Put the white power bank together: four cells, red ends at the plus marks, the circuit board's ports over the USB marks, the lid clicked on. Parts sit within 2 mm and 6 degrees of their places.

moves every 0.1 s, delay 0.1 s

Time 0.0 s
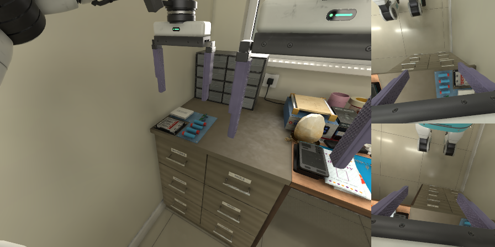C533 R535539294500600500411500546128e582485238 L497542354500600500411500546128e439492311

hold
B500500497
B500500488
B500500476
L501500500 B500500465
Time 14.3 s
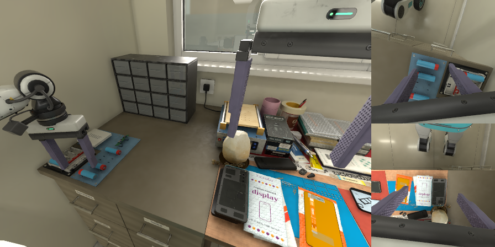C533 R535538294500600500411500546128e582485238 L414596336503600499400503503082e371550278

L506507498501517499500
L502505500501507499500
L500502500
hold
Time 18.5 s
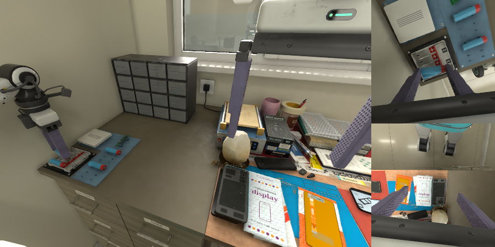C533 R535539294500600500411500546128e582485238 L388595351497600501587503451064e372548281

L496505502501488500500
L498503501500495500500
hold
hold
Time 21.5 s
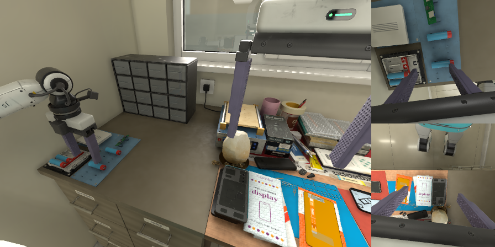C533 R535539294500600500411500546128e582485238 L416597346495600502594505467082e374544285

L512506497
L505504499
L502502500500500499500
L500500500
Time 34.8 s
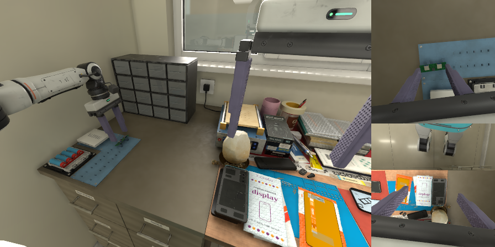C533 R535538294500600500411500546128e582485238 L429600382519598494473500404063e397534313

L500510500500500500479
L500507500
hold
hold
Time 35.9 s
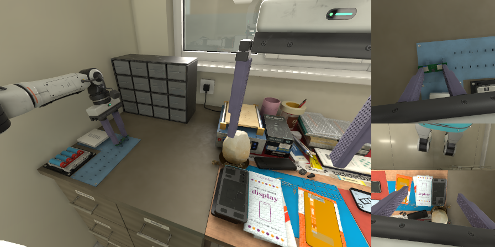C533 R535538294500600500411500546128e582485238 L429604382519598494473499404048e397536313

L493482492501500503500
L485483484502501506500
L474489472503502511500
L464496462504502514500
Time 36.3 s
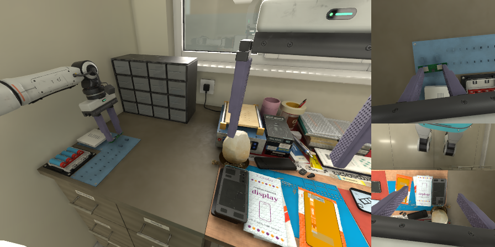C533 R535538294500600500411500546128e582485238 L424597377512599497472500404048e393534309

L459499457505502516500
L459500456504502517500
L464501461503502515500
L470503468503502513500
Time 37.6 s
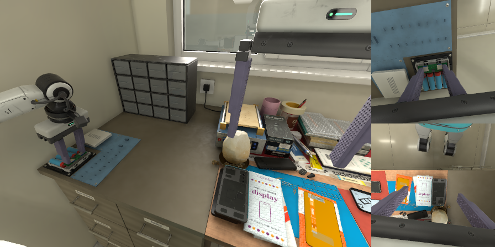C533 R535538294500600500411500546128e582485238 L399600351477597506467498406048e373544284

L500508500498501501500
L501505500
L502502500499500500500
L502502500
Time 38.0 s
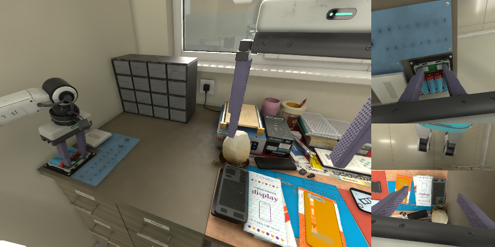C533 R535538294500600500411500546128e582485238 L399602351476597504467495406048e374543286

hold
L500502500
L500501501501500500500
L500503501503500499500
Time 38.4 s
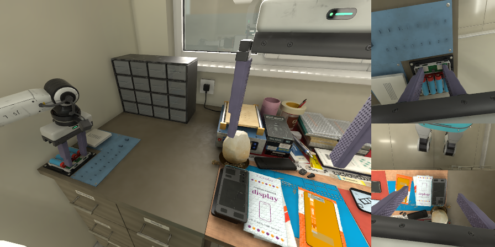C533 R535538294500600500411500546128e582485238 L399603351476597503467495406048e374543286

L500503500505500498510
L500502500504500499508
L500500500
hold
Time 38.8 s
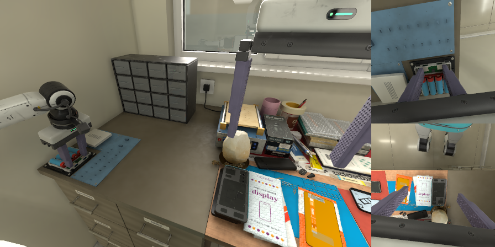C533 R535538294500600500411500546128e582485238 L400604351477597508467500406048e373544283

hold
hold
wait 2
L500495500
L500489500500500499540
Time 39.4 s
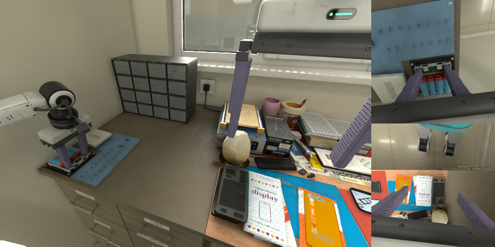C533 R535538294500600500411500546128e582485238 L399604351477597508467500406056e373544283

L500484505499500499540
L500482513499501498540
L500487527498501495540
L499493539497502492539
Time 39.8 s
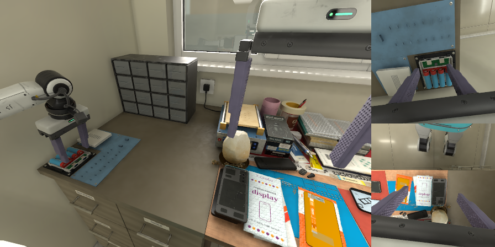C533 R535538294500600500411500546128e582485238 L400597355480598507466500406081e374543285

L499498548496502491500
L500500552497502491500e529481538
L500503547498502491500
L499503538499502493500
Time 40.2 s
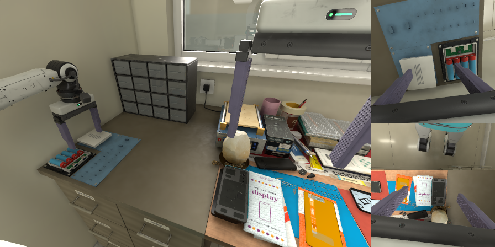C533 R535539294500600500411500546128e582485238 L399596375494600501464499407109e383537300

L499508524499501496500
L500508513
L499506505501501500500
hold
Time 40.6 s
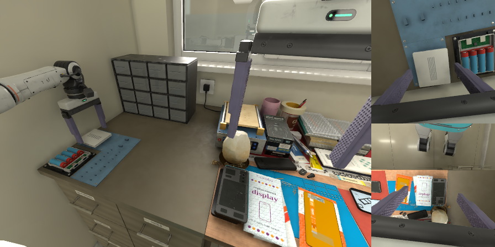C533 R535539294500600500411500546128e582485238 L399599384500600499462499407109e393534310

hold
hold
L500504500
L500509500
L500511500
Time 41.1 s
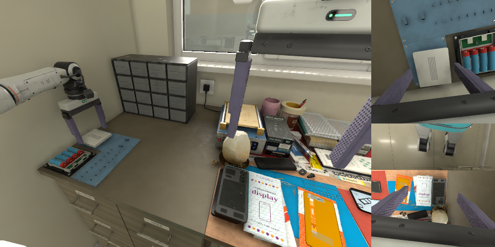C533 R535539294500600500411500546128e582485238 L399600384500600500461500408109e393535309

L500510501500499500475
L500507500
hold
L500501500
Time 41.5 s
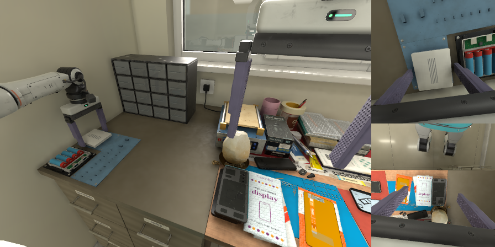C533 R535539294500600500411500546128e582485238 L399604384500600500462500407097e393536310

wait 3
L500500500500500500490
hold
hold
L500496500
L499490500
L499483497
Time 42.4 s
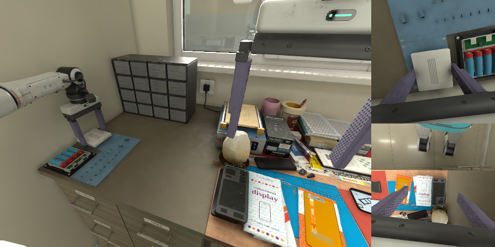C533 R535539294500600500411500546128e582485238 L399603384500600500462500407092e393536309

L498481490
L494485477500499500500
L491492465
L488497456500498499500
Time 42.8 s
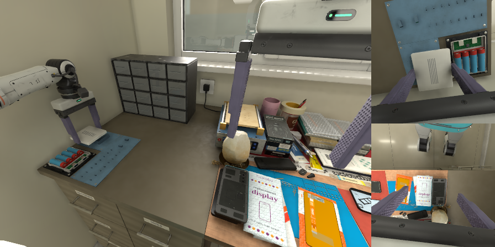C533 R535539294500600500411500546128e582485238 L397596377499600500463500407092e388535305

L488500452499497499500
L489502455
L491504464499498500500
L494506477
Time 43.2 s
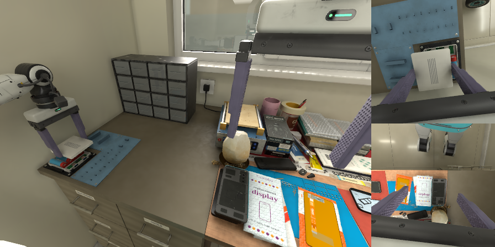C533 R535539294500600500411500546128e582485238 L392596358500600501466501406092e375542288

L497506488
L499504495
L500502498499500500500
hold
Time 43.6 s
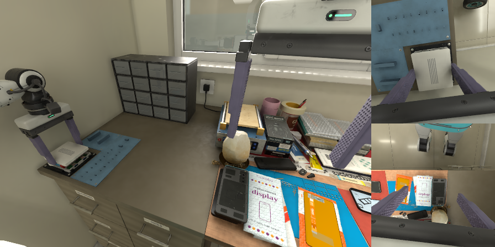C533 R535539294500600500411500546128e582485238 L391598354500600500467500406092e372545282

hold
L500505500e501505499
L500510500
L500510500
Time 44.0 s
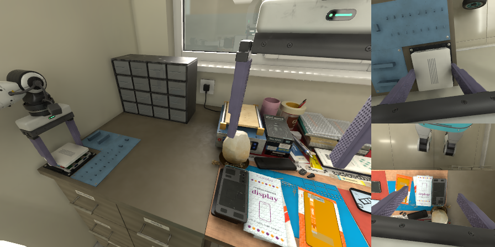C533 R535539294500600500411500546128e582485238 L391600353500600500467500406092e373545282

L500510500
L500508500
L500507500
L500510500
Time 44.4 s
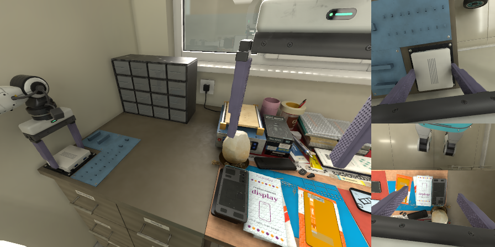C533 R535538294500600500411500546128e582485238 L391603354500600500467500406092e372546282

L500512500
hold
hold
L499506500
L499501500500500500518
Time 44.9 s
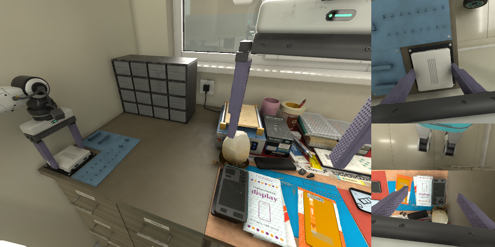C533 R535539294500600500411500546128e582485238 L391603354500600500467500406092e372546282

L500500500
L500500500
hold
hold
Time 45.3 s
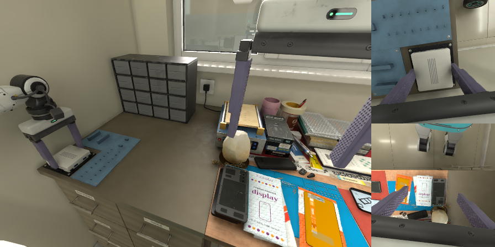C533 R535538294500600500411500546128e582485238 L391603354500600500467500406092e372546282

hold
L500499500
L500494500
L500486500
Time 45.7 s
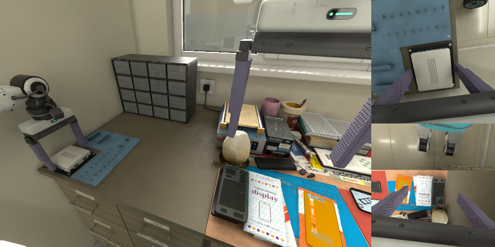C533 R535538294500600500411500546128e582485238 L391602353500600500467500406110e372546282

L502474498
L504464494
L509462488
L512465484
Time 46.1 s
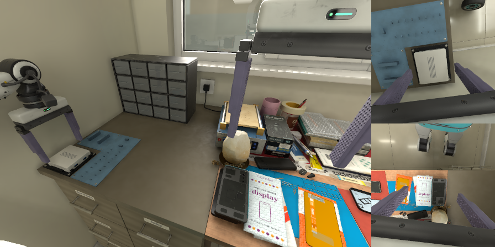C533 R535538294500600500411500546128e582485238 L392590352500600500467500406110e373545282

L510475486
L506485491
L503493496
hold
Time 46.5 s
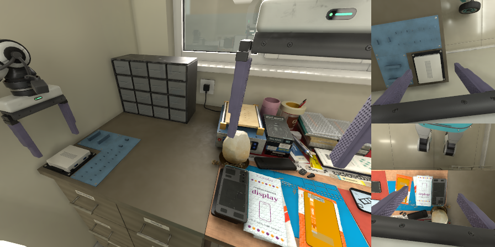C533 R535538294500600500411500546128e582485238 L396580347500600500467500406110e373545282

hold
hold
hold
hold
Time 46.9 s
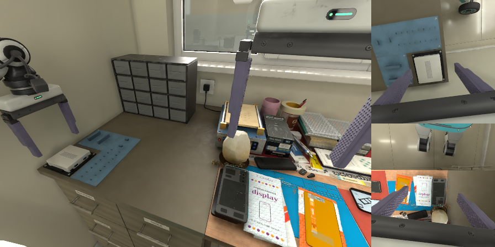C533 R535538294500600500411500546128e582485238 L396580346500600500467500406110e373544283

hold
hold
hold
hold
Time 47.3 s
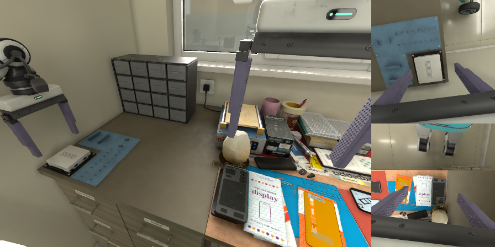C533 R535538294500600500411500546128e582485238 L396580346500600500467500406110e373544283

done
